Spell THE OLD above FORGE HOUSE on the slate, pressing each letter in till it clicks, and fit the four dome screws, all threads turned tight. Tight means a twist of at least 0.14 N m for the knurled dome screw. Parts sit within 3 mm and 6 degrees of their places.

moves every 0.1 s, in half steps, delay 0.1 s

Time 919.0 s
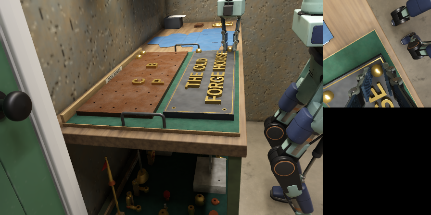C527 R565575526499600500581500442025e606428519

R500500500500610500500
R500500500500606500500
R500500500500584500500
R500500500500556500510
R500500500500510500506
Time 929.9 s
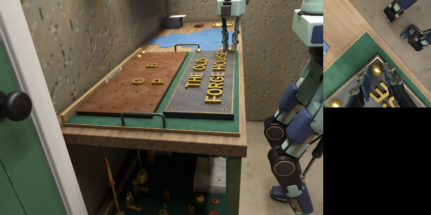C527 R565575526499600500568501426025e605428518

R500500500499610497500
R500500500499596497500
R500500500498574499500
R500500500500534500510
R501500498500486500506
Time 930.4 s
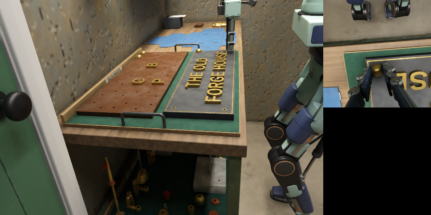C527 R564575526499600500489500401025e603428512

R501500498498444499500
R502500501498412499500
R499500502499394502500
R500500500499390502500
R500500500500390500500
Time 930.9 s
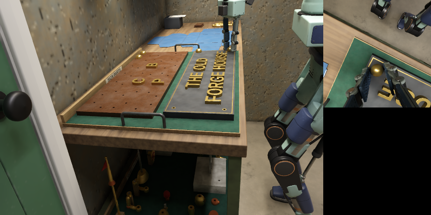C527 R565575526499600500555500417031e604428516

R500500500500392500500
R500500500500390500500
R500500500500388500500
R500500500499404502500
R500500500499428502500
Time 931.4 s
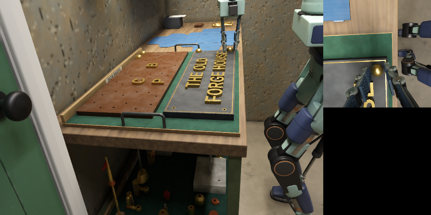C527 R565575526500600500600500496031e607429523

R500500500500466500485
R500502500500512500500
R498502499500556500500
R500502500500590500500
R500502500500608500500
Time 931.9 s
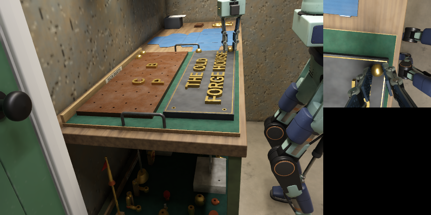C527 R565575526500600500600500501025e608429524

R500500500500612500500
R500500500500612500500
R500500500500610500500
R500500500501612498500
R500500500499612497500
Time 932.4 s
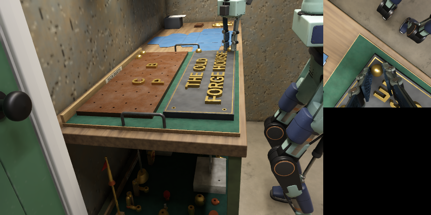C527 R565575526499600500551501414025e605428517

R500500500498598499500
R500500500500574500500
R500500500500546500500
R500500500498520499500
hold
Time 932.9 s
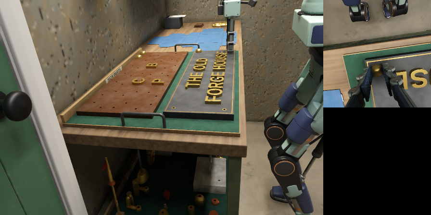C527 R565575526499600500485500401025e603427511

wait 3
R500502500
hold
hold
R500502500500500500510
R500502500500500500506
hold
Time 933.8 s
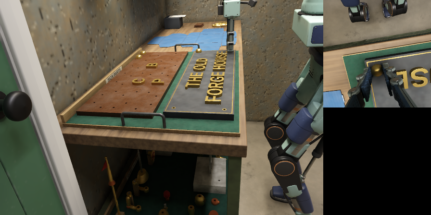C527 R565576526499600501484500401029e602428511

hold
R500500500500488500500
R501500498500466500500
R501500498500438500500
R500498500500412500500
